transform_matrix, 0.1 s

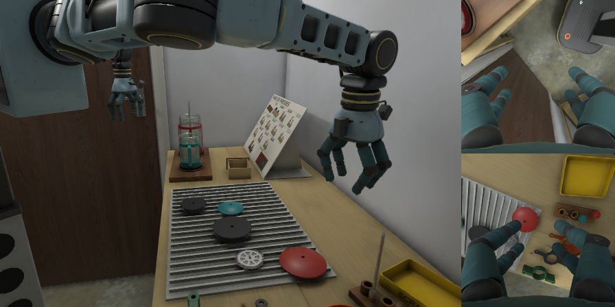R 346 -631 984, 7 2 -100, -28 -96 -4, 42, tips 19 -29 131, 19 29 131, -19 29 131, -19 -29 131. L 383 202 999, 0 0 -100, -97 -26 0, 80, tips 19 48 131, 19 -48 131, -19 -48 131, -19 48 131. Base. Camera -177 -793 1201, 71 62 -32, 66 -76 -1
right matrix: 0.958 -0.278 0.066 0.346 -0.280 -0.960 0.023 -0.631 0.057 -0.041 -0.998 0.984; gripper: 0.042; thumb: 0.019 -0.029 0.131; index: 0.019 0.029 0.131; middle: -0.019 0.029 0.131; ring: -0.019 -0.029 0.131
left matrix: 0.260 -0.966 0.001 0.383 -0.966 -0.260 0.004 0.202 -0.003 -0.002 -1.000 0.999; gripper: 0.080; thumb: 0.019 0.048 0.131; index: 0.019 -0.048 0.131; middle: -0.019 -0.048 0.131; ring: -0.019 0.048 0.131
base: 0.000 0.000 0.000

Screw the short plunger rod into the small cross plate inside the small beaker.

right matrix: 0.997 -0.002 0.076 0.326 -0.003 -1.000 0.012 -0.683 0.076 -0.012 -0.997 0.963; middle: -0.019 0.030 0.132; ring: -0.019 -0.029 0.132
left matrix: 0.260 -0.966 0.000 0.383 -0.966 -0.260 0.004 0.202 -0.004 -0.001 -1.000 0.999
